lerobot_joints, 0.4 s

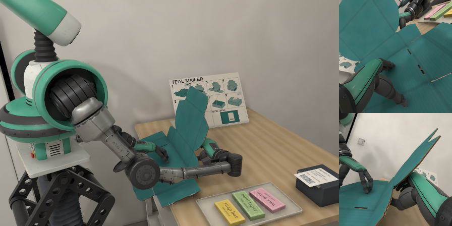R joints 26 18 8 59 99 -99 -78, 467 -189 74, -11 78 -61, 32 61 72, 26, tips 15 26 124, 21 67 125, 4 68 125, -13 68 122, -28 70 109. L joints 8 14 -63 115 -27 -69 52, 336 -88 17, 22 -9 -97, -93 27 -24, 96, tips 15 12 123, 21 -105 124, 4 -106 125, -13 -107 121, -28 -103 103. Torso joints 318. Base. Camera -180 -964 624, 54 77 -35, 81 -59 -5
{"right_j1.pos": 25.9, "right_j2.pos": 17.6, "right_j3.pos": 7.9, "right_j4.pos": 58.6, "right_j5.pos": 98.8, "right_j6.pos": -99.3, "right_j7.pos": -78.0, "right_grip.pos": 27, "right_thumb_x.pos": 15.3, "right_thumb_y.pos": 26.2, "right_thumb_z.pos": 124.4, "right_index_x.pos": 20.9, "right_index_y.pos": 66.8, "right_index_z.pos": 125.2, "right_middle_x.pos": 4.4, "right_middle_y.pos": 67.5, "right_middle_z.pos": 125.2, "right_ring_x.pos": -12.5, "right_ring_y.pos": 68.1, "right_ring_z.pos": 121.7, "right_little_x.pos": -28.0, "right_little_y.pos": 69.8, "right_little_z.pos": 109.1, "left_j1.pos": 7.9, "left_j2.pos": 14.3, "left_j3.pos": -62.9, "left_j4.pos": 114.6, "left_j5.pos": -26.8, "left_j6.pos": -69.3, "left_j7.pos": 52.4, "left_grip.pos": 100, "left_thumb_x.pos": 15.0, "left_thumb_y.pos": 11.8, "left_thumb_z.pos": 123.1, "left_index_x.pos": 21.1, "left_index_y.pos": -105.3, "left_index_z.pos": 124.3, "left_middle_x.pos": 4.0, "left_middle_y.pos": -106.1, "left_middle_z.pos": 125.0, "left_ring_x.pos": -12.7, "left_ring_y.pos": -106.6, "left_ring_z.pos": 121.4, "left_little_x.pos": -27.6, "left_little_y.pos": -103.4, "left_little_z.pos": 102.7, "t1.pos": 317.7, "forward.pos": 0.0, "left.pos": 0.0, "turn_left.pos": 0.0}

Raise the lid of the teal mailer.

{"right_j1.pos": 15.0, "right_j2.pos": 17.0, "right_j3.pos": 9.6, "right_j4.pos": 76.3, "right_j5.pos": 95.1, "right_j6.pos": -94.3, "right_j7.pos": -95.2, "right_grip.pos": 28, "right_thumb_x.pos": 15.4, "right_thumb_y.pos": 26.0, "right_thumb_z.pos": 124.4, "right_index_x.pos": 21.7, "right_index_y.pos": 68.4, "right_index_z.pos": 125.8, "right_middle_x.pos": 4.5, "right_middle_y.pos": 67.4, "right_middle_z.pos": 125.1, "right_ring_x.pos": -12.5, "right_ring_y.pos": 68.2, "right_ring_z.pos": 121.7, "right_little_x.pos": -27.9, "right_little_y.pos": 69.6, "right_little_z.pos": 109.1, "left_j1.pos": 12.0, "left_j2.pos": 8.3, "left_j3.pos": -58.5, "left_j4.pos": 111.3, "left_j5.pos": -12.7, "left_j6.pos": -80.9, "left_j7.pos": 43.3, "left_grip.pos": 100, "left_thumb_x.pos": 15.2, "left_thumb_y.pos": 11.6, "left_thumb_z.pos": 123.3, "left_index_x.pos": 20.8, "left_index_y.pos": -105.5, "left_index_z.pos": 124.5, "left_middle_x.pos": 4.9, "left_middle_y.pos": -105.1, "left_middle_z.pos": 126.0, "left_ring_x.pos": -12.0, "left_ring_y.pos": -106.4, "left_ring_z.pos": 121.5, "left_little_x.pos": -27.8, "left_little_y.pos": -105.0, "left_little_z.pos": 102.5, "t1.pos": 317.5, "forward.pos": -0.1, "left.pos": 0.0, "turn_left.pos": 0.0}
